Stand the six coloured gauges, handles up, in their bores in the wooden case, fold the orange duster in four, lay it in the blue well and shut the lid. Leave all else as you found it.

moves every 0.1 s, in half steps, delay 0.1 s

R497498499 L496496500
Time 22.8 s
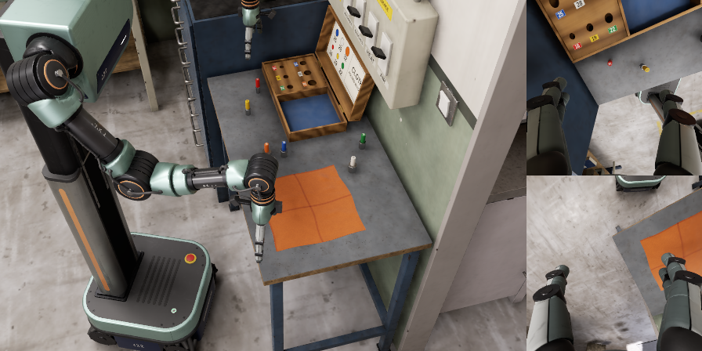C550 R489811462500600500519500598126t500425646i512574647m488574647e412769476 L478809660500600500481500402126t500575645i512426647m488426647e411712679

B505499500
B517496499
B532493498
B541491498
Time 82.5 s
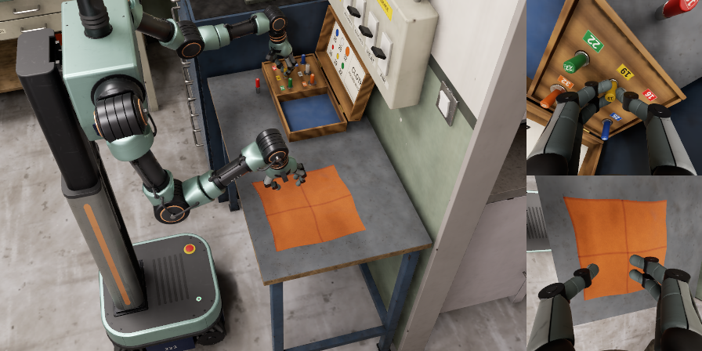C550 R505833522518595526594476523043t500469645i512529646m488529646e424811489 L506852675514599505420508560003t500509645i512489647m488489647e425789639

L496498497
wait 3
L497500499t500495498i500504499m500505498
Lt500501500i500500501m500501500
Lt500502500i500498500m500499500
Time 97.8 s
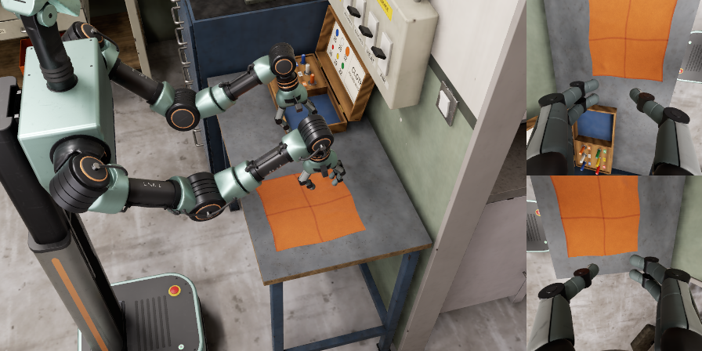C550 R528807501513598518595483525043t500469645i512529646m488529646e450782469 L514808556520598491405517475044t500531645i512470647m488470647e431785551

R497534499e504532498 L497532499e503532501
R498542501e502540499 L498542501e502540504
R497554499e499546498 L498554501e499546503
R498552501e499544498 L497552499e499544503
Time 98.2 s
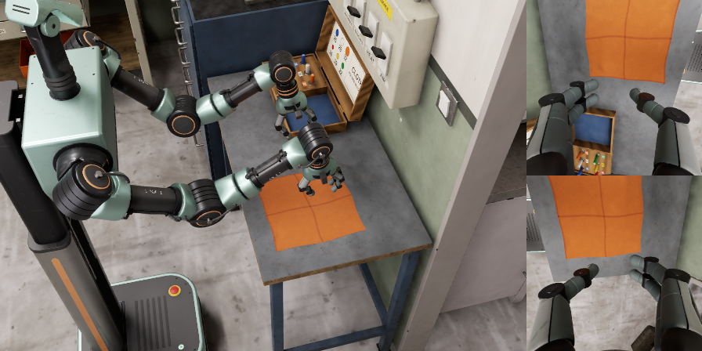C550 R528815501513598518595483525043t500469645i512529646m488529646e450788469 L514815555520598491405517475044t500531645i512470647m488470647e431791551

R497546499e502542499 L497546499e501542502
R497540499e504540498 L497540499e504542503
R497540499e504540498 L497540499e504542503
R497540499e504540498 L497540499e504540503
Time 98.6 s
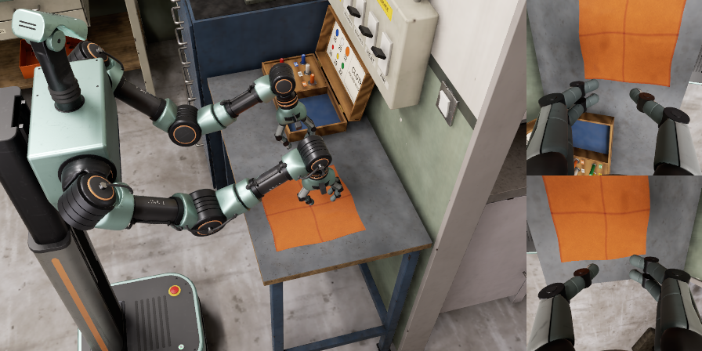C550 R528826501513598518595483525043t500469645i512529646m488529646e450798469 L514826555520598491405517475044t500531645i512470647m488470647e430801551

R497538499e504540500 L497540499e504540503
R497540499e504540498 L497542499e504540503
R498542501e504540498 L498542501e504542503
R498540501e504540500 L498540501e504540503
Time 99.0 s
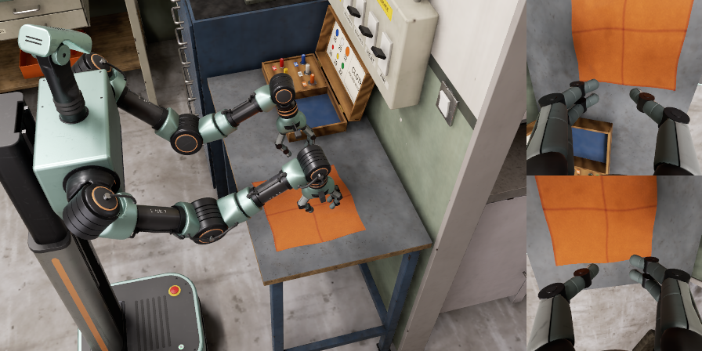C550 R528835501513598518595483525043t500469645i512529646m488529646e450807469 L514835555520598491405517475044t500531645i512470647m488470647e430810551

R498540501e504540500 L498540501e504540503
R497542499e502542499 L497542499e503542501
R497540499e502540499 L497540499e503540501
R497536499e504540498 L497536499e503540501
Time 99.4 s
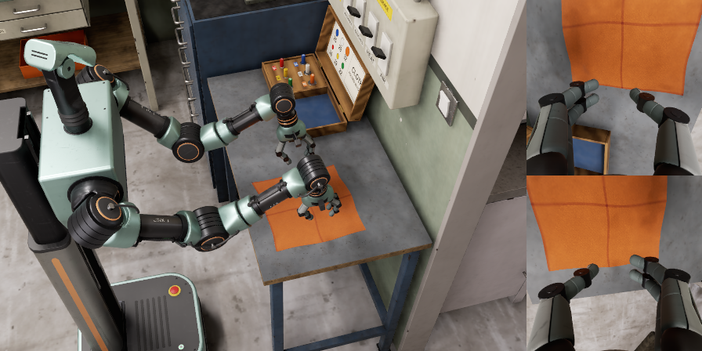C550 R528843501513598518595483525043t500469645i512529646m488529646e450816469 L514844556520598491405517475044t500531645i512470647m488470647e430819551

R497526499e506534499 L497526499e507534501
R497510499e506518499 Le505518502
hold
hold
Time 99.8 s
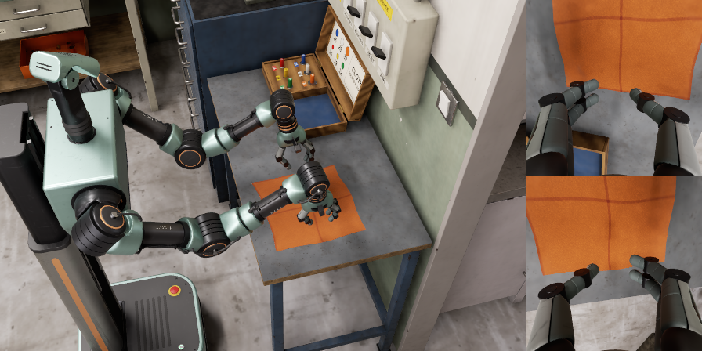C550 R528848501513598518595483525043t500469645i512529646m488529646e450823469 L514848555520598491405517475044t500531645i512470647m488470647e431826551

L497500499
hold
R498502501
R500516500494500505500 L499516498504500507500
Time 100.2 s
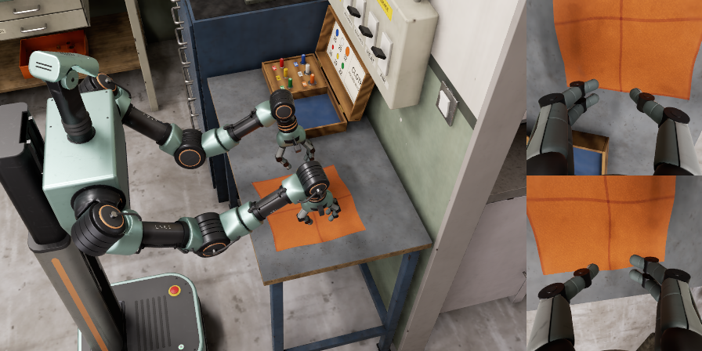C550 R528848501513598518595483525043t500469645i512529646m488529646e450823469 L514848555520598491405517475044t500531645i512470647m488470647e431826551

R504538500486502512500 L500538496508500516500
R507560501478502515500 L502558495511498523500
R509572500476502519500 L504572494513498527500
R504566498480502514500 L502564495511498522500
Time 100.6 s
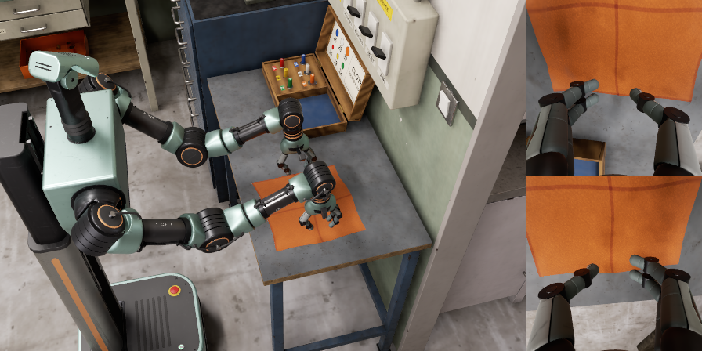C550 R529858501505600507597494525043t500469645i512529646m488529646e453819471 L514857555507600497403506475044t500531645i512470647m488470647e433823550

R501544497 L499546498505500511500
R495524498 L497522499
L496506500
Ri500501501m500501501 Li500499500
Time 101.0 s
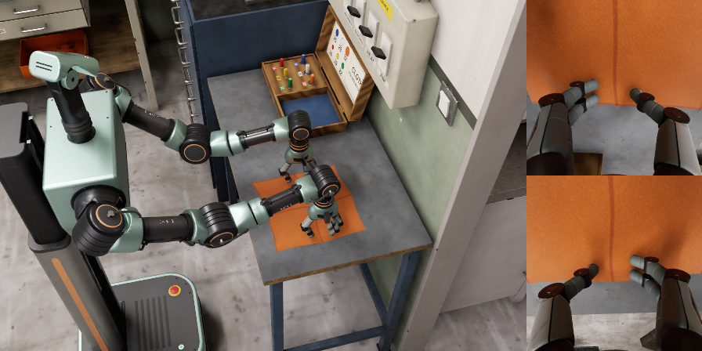C550 R530865500501600500597499525043t500470645i512529646m488529646e455815472 L515865554500600500403500475043t500531645i512471646m488470646e436819550

Rt500499501
Rt500500501i500499501m500500501 Lt500499500i500501500m500501500
Rt500504500i500496500m500496500 Lt500495500i500504500m500505500
R497508499t500505500i500495500m500495500 L498506501
Rt500505500i500495500 Lt500495500i500504500
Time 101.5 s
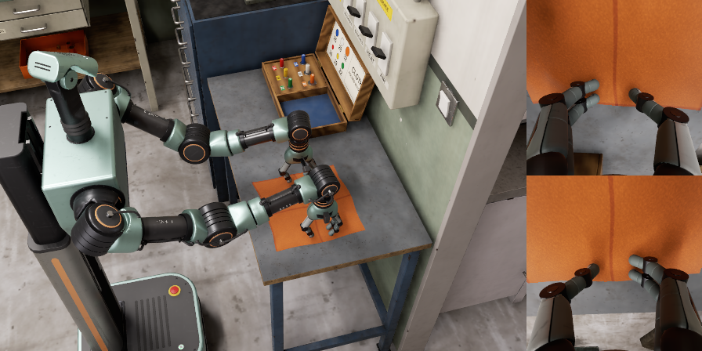C550 R530865500501600500597499525039t500471645i512527647m488528646e455815472 L514865554500600500403500475039t500528645i512472646m488472646e436819550

Rt500505500i500495500m500496500 Lt500495500i500504500m500504500
Rt500504500i500495500m500496500 Li500504500m500504500
Rt500504500i500495500m500496500 Lt500496500i500504500m500504500
Rt500504500i500496500m500496500 Lt500496500i500504500m500504500
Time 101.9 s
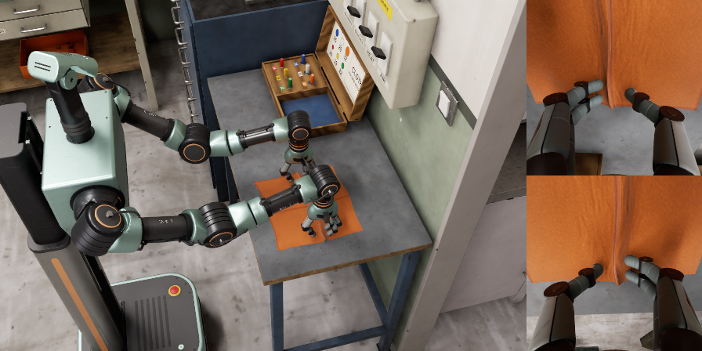C550 R530865500501600500597499525029t500476645i512522646m488523646e455815472 L514865554500600500403500475029t500523645i512477646m488477646e436819551

Rt500504500i500496500m500496500 Lt500496501i500504501m500504501
Rt500504501i500496501m500496501 Lt500496501i500504501m500504501
Rt500503501i500496501m500496501 Lt500496500i500504500m500504500
Rt500504500i500496500m500496500 Lt500495500i500505500m500505500
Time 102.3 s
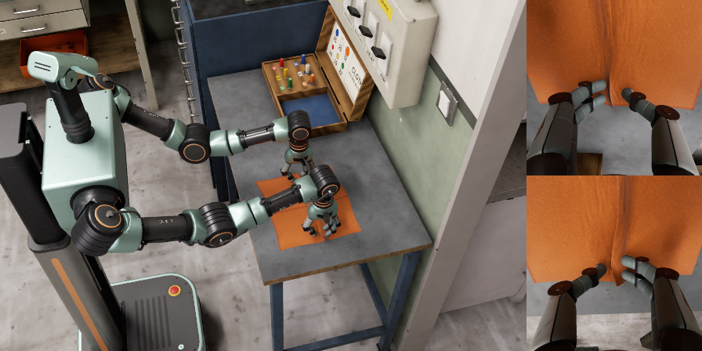C550 R530865500501600500597499525019t500481645i512517647m488518646e455815472 L515865554500600500403500475020t500518646i512481647m488481647e436819551

Rt500505500i500495500m500495500 Lt500495500i500505500m500505500
Rt500505500i500495500m500495500 Lt500495500i500505500m500504500
Rt500504500i500495500m500496500 Lt500496500i500505500m500505500
Rt500504500i500495500m500496500 Lt500496500i500505500m500504500
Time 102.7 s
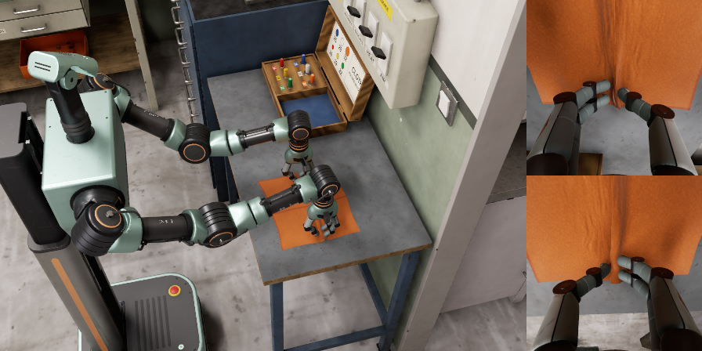C550 R530865500501600500597499525008t500487645i512511646m488512646e455815472 L515865554500600500403500475008t500512645i512487646m488487646e436819551

Rt500504500i500495500m500496500 Lt500496500i500504500m500504500
Ri500495500m500496500 Lt500496500i500504500m500504500
Rt500504500i500495500m500496500 Lt500496501i500504501m500504501
Ri500496500m500496500 Li500504500m500504500
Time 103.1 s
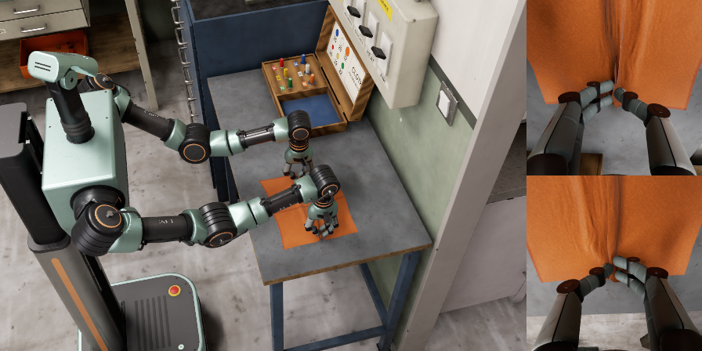C550 R530865500501600500597499525000t500491645i512506646m488508646e455815472 L515865554500600500403500475000t500508645i512491646m488491646e436819551

Rt500504500i500495500m500496500 Lt500501500i500506500m500505500
Rt500499500i500495500m500495500 Li500504499m500506499
Ri500499500m500495500 Li500502499m500506499
Rt500502499i500498499m500499499 L496508500t500496499i500503499m500502499
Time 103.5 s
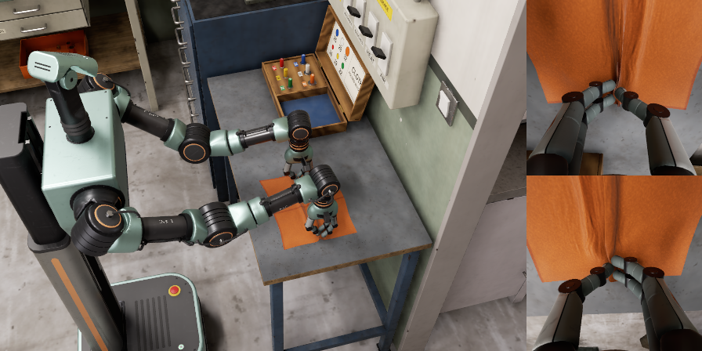C550 R530865500501600500597499525000t500490646i512504647m488504647e455815472 L515865554500600500403500475000t500509646i512494647m488495647e436819551

Rt500508497i500495497m500497497 Lt500491497i500506498m500505498
Rt500513495i500491496m500493496 Lt500487495i500510496m500508496
Rt500514494i500489495m500491496 Lt500486493i500512495m500510495
Lt500486493
hold
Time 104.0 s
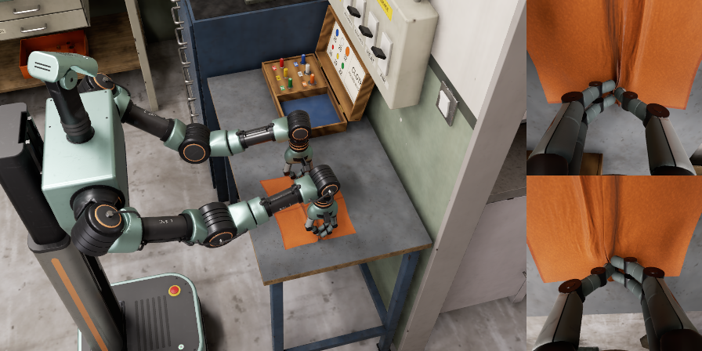C550 R530865500501600500597499525000t500492645i512503647m488503646e455815472 L515865554500600500403500475000t500508646i512493647m488495647e436819551

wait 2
R496506497 L496506502
R496502497 L496502502
R496492497 L496492500
R496480497 L496478500
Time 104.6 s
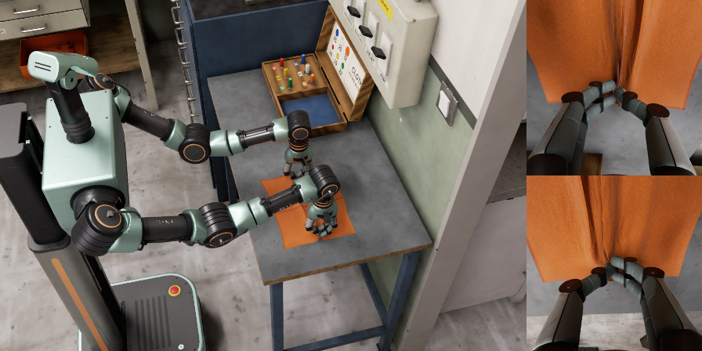C550 R530865500501600500597499525000t500493645i512503647m488503646e455815472 L515865554500600500403500475000t500508646i512493647m488495647e436819551

R496466497 L497464499
R497458499m500494497 L497456499
R497466499 L497468499
hold
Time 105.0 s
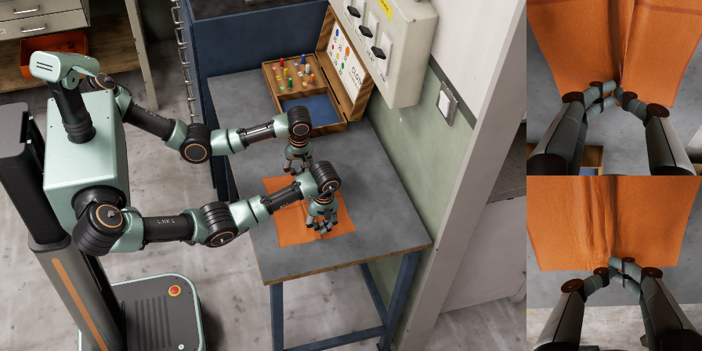C550 R530860500500600500597500525000t500497643i512500646m488501645e456814472 L514860554500600500403500475000t500508645i512494647m488495647e437818550

hold
Ri500494496 L498498501
hold
hold
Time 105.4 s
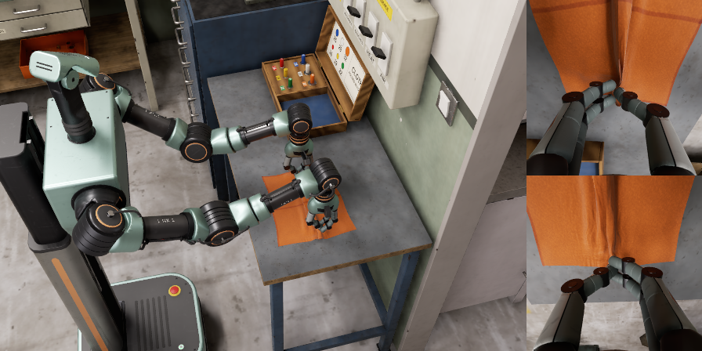C550 R530858500500600500597500525000t500497643i512500645m488501645e456814472 L515858554500600500403500475000t500508645i512494647m488495647e437818550

Rt500501500i500499500m500499500
Rt500497501i500502501m500502501 L497500499
R497496499t500490502i500510502m500511502 L497502499
Rt500478502i500518501m500518502 L497506499
Rt500478501i500520500m500522501 L497506499
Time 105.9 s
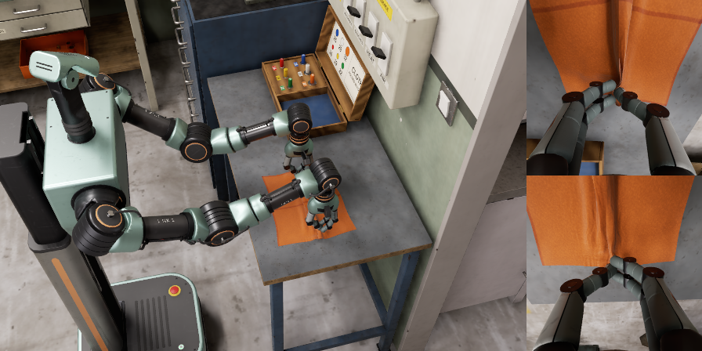C550 R530858500500600500597500525000t500494644i512504646m488504646e456814472 L515858554500600500403500475000t500508645i512494647m488495647e437818550

R497496499t500482500i500521500m500521500 L497506499
R497494499 L497504499
Rm500507500 L497504499
R498496501t500499500i500503500 L498504501
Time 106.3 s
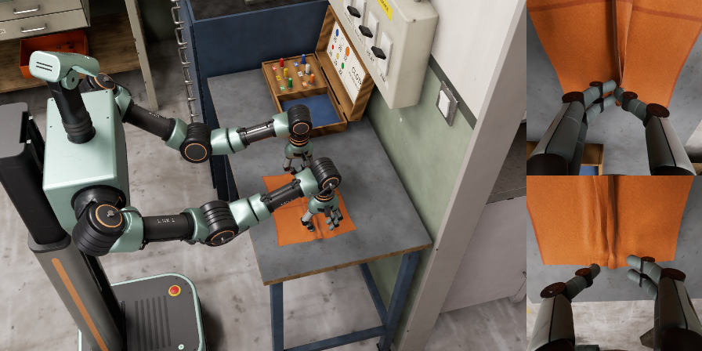C550 R530857500500600500597500525041t500470645i512527647m488528647e456814472 L514860554500600500403500475000t500508645i512494647m488495647e437818550

R498496501 L498506501
L496504500
R496496500 L496502500
L497502499
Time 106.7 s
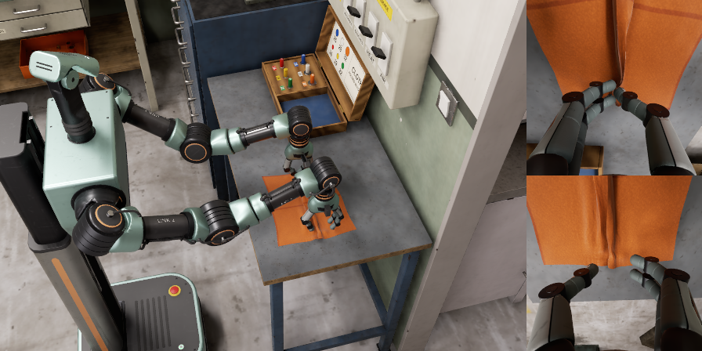C550 R530857500500600500597500525044t500469645i512530647m488530647e456813472 L514861555500600500403500475000t500508645i512494647m488495647e436819550

R496500500 L497502499
R494514501 L497504499
R488526503 L497508499
R487532506 L498510501
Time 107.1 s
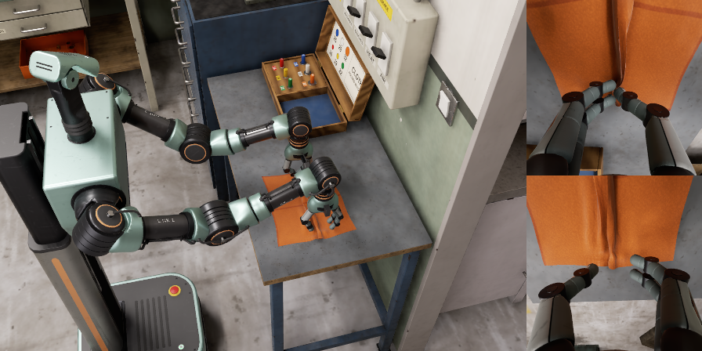C550 R529858500500600500597500525044t500469646i512530647m488530647e456814472 L514862554500600500403500475000t500508645i512494647m488495647e436819550

R487530506 L498510501
R487528506 L497508499
R489524505 L497506499
R493514504 L497502499
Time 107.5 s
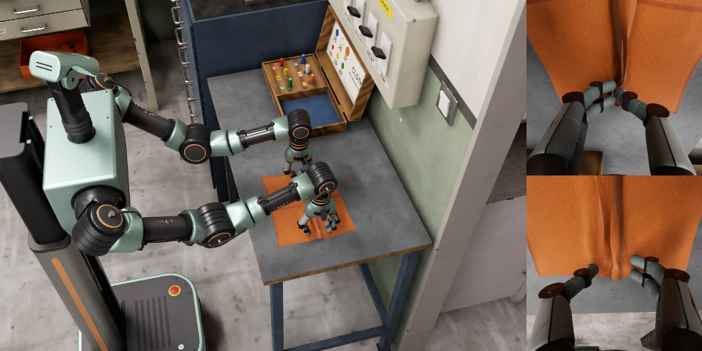C550 R527864502500600500597500525044t500469646i512530647m488530647e453817473 L514864554500600500403500475000t500508645i512494647m488495647e436819550

R494508501
hold
hold
hold
Rt500501500i500498500m500498500
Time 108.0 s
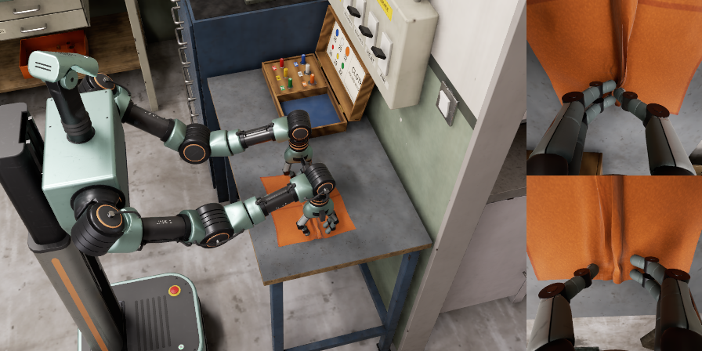C550 R527865502501600500597499525044t500469645i512530647m488530647e453817473 L514865554500600500403500475000t500508645i512494647m488495647e436819550

Rt500505500i500495500m500495500
hold
Ri500495500m500495500
Rt500504500i500495500m500495500
Rt500504500i500495500m500495500
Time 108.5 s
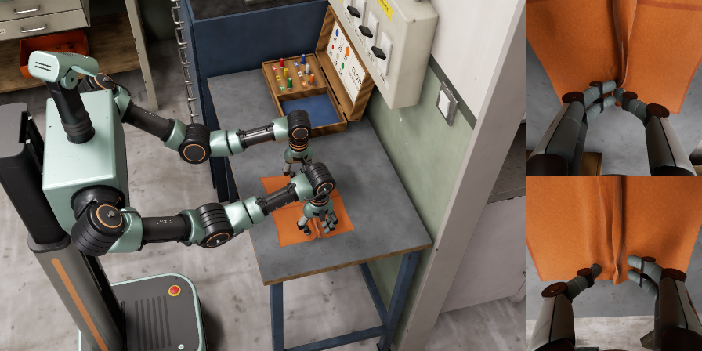C550 R527865502501600500597499525035t500474645i512525647m488525647e453817473 L514865554500600500403500475000t500508645i512494647m488495647e436819551

Rt500504500i500495500m500495500
Rt500504500i500495500m500495500
Rt500504500i500495500m500496500
Rt500504500i500496500m500496500
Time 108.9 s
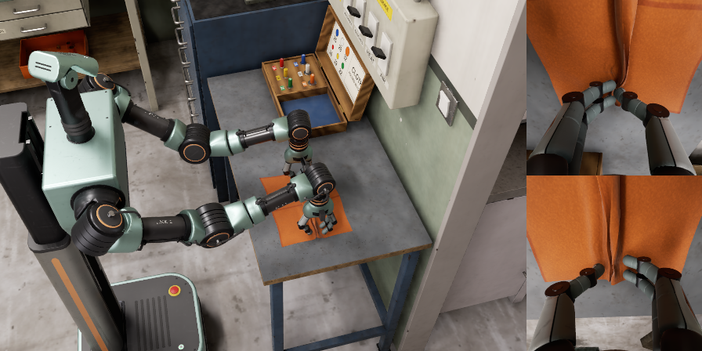C550 R527865502501600500597499525024t500478645i512519646m488519646e453817473 L514865554500600500403500475000t500508645i512494647m488495647e436819551

Rt500503501i500496501m500496501
Rt500503501i500496501m500496501
Rt500504500i500496500m500496500
Rt500505500i500495500m500495500
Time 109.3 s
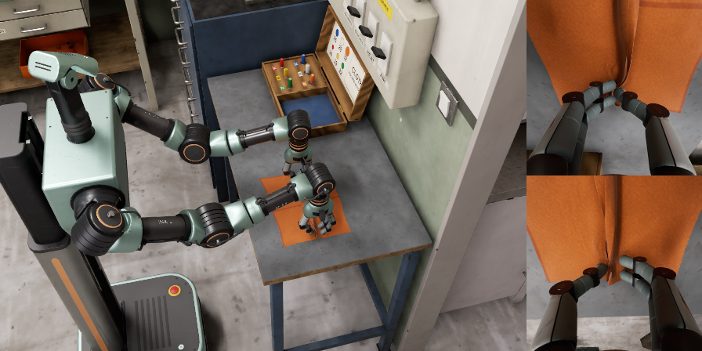C550 R527865502501600500597499525015t500482645i512514647m488515647e453817473 L514865554500600500403500475000t500508645i512494647m488495647e436819551

Rt500504500i500495500m500495500
Rt500504500i500495500m500496500
Rt500504500i500495500m500496500
Ri500495500m500496500
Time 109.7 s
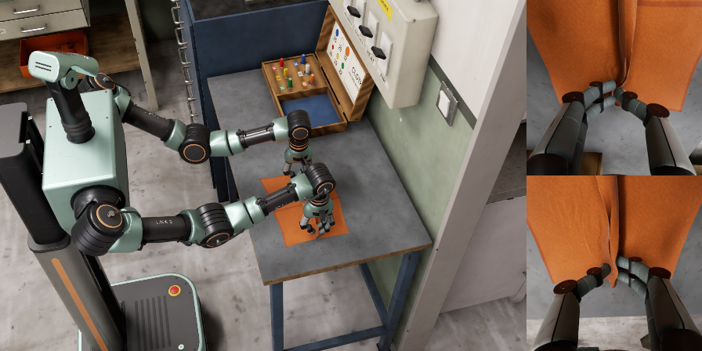C550 R527865502501600500597499525004t500488645i512509646m488509646e453817473 L514865554500600500403500475000t500508645i512494647m488495647e436819550

Rt500504500i500495500m500496500
Rt500499500i500495500m500495500
Rt500499500i500494500m500495500
Ri500499500m500494500
Ri500498499m500499499
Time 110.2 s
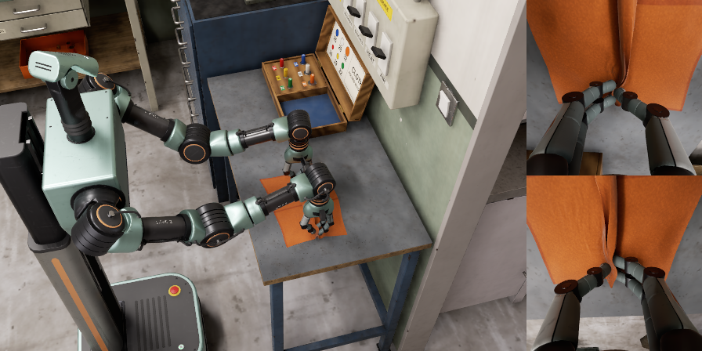C550 R527865502501600500597499525001t500487646i512504647m488505647e453817473 L514865554500600500403500475000t500508645i512494647m488495647e436819550

Rt500507498i500495498m500496498
Rt500512496i500491496m500492496
Rt500514494i500489495m500490495
hold
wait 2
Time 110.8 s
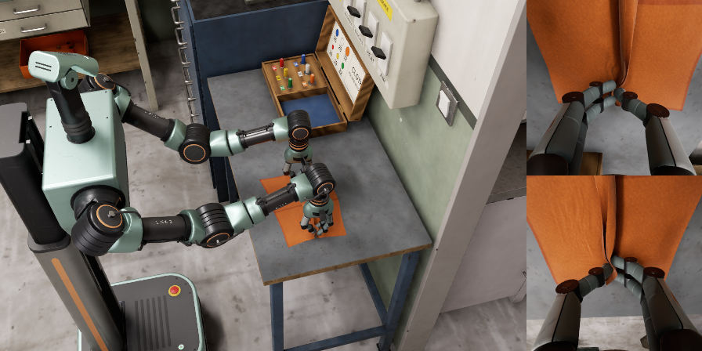C550 R527865502501600500597499525000t500490644i512504646m488503646e453817473 L514865554500600500403500475000t500508645i512494647m488495647e436819550

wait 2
R496506497
R496502497 L498494501
R496492497 L498484501
R496480497 L500472500
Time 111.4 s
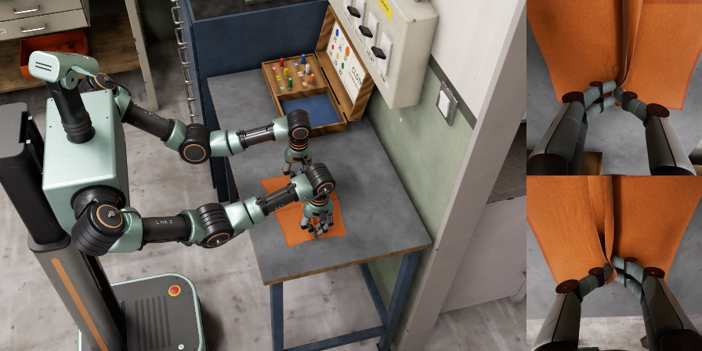C550 R527865502501600500597499525000t500490644i512503646m488503646e453817473 L514864555500600500403500475000t500508645i512494647m488495647e436819550

R497466499 L499462498
R497456499 L496458497
R497466499 L495468498
hold
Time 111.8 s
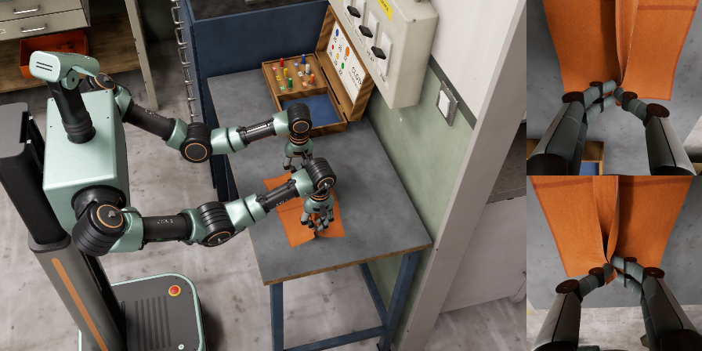C550 R527858502500600500597499525000t500490644i512503646m488503646e453816473 L514857554500600500403500475000t500508645i512494647m488495647e437818550

R497496499
hold
L498498501
R503478501501502497500 L504482503501500497500
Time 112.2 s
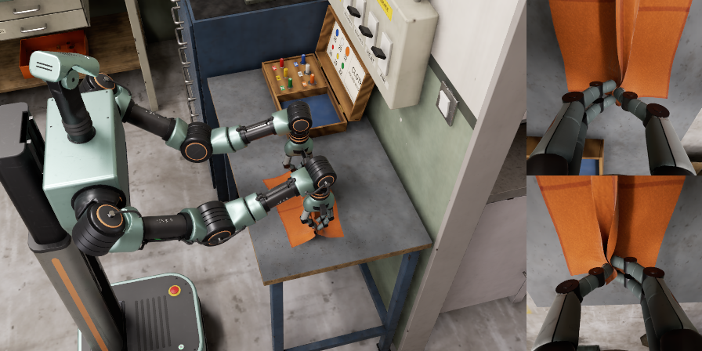C550 R527858502500600500597500525000t500490644i512503646m488503646e453816474 L514856554500600500403500475000t500508645i512494647m488495647e437817550

R512452503501502493500 L511460504501500493500
R524424504502502486500 L521434506503502488500
R530410503505502482500 L526420507503502483500
R532408507505502482500 L529418508505502482500
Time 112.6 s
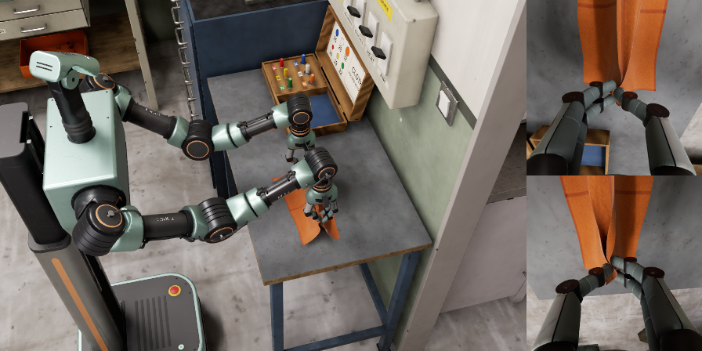C550 R530847503507600501597493523000t500490644i512503646m488503646e455813474 L518847556506600501403506476000t500508645i512494647m488495647e439815550

R536414509504500480500 L529422510505502482500
R544442516505498478500 L534440515506500479500
R555464526508494471500 L543458524507496474500
R569482537510492466500 L554476534508492467500
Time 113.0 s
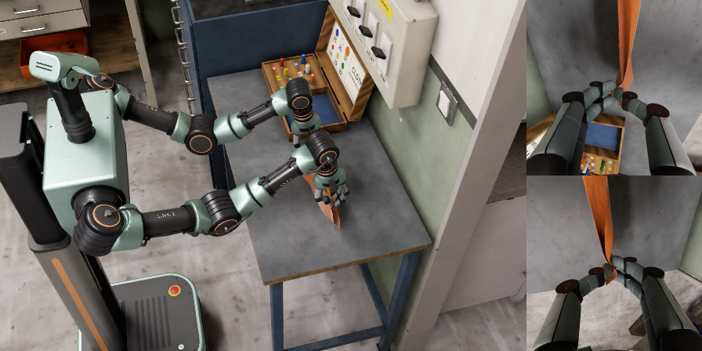C550 R540833506521598505595478523000t500490644i512503646m488503646e458807475 L525833558520598505405520477000t500508645i512494647m488495647e442810551

R579492544511490463500 L564488540510490462500
R586496549512490461500 L569496546513488458500
R585498547511490459500 L569498546513488458500
R578498542510490462500 L562498541512490461500
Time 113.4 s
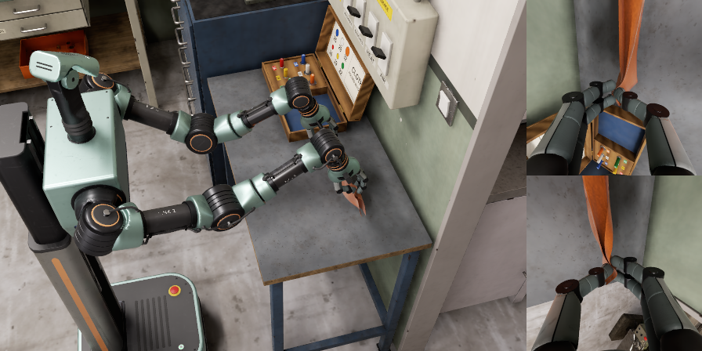C550 R557831515544588515584453527000t500490644i512503646m488503646e460802476 L539831567544589515415546473000t500508645i512494647m488495647e441811553

R563498534509492469500 L552496533509492469500
R536496520506494481500 L529498519506496479500
R515496508 L511498508
R500498500501500497500
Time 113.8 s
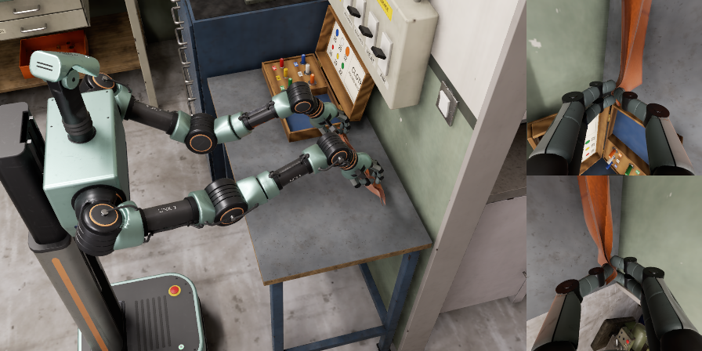C550 R569831522558578522573438528000t500490644i512503646m488503646e462796476 L549831574558578522427562472000t500508645i512494647m488495647e440812554

R496498497501500497500
hold
hold
hold
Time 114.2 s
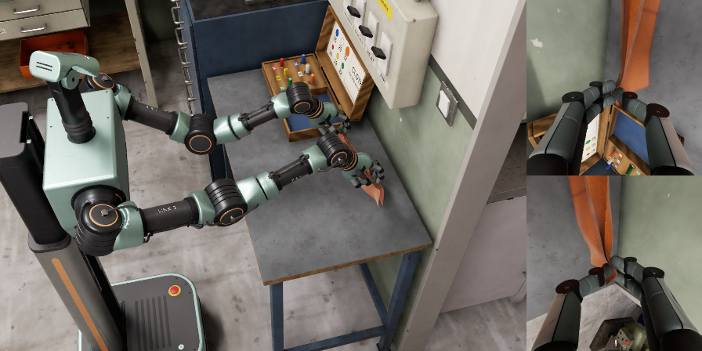C550 R569831522559578522573437528000t500490644i512503646m488503646e462796476 L549831574559578522427563473000t500508645i512494647m488495647e440813554

hold
hold
hold
hold
